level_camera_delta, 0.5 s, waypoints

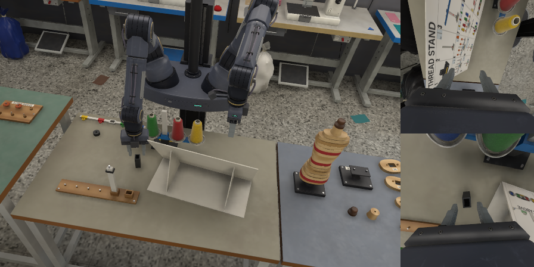R -211 1009 894, 0 100 0, 99 0 11, 46. L 168 781 836, 0 100 0, 14 0 99, 60. Base. Camera 1099, 4 70 71, 100 -6 0

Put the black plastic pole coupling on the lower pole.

R499546501499503500500 L500500500500500500500 B500500500
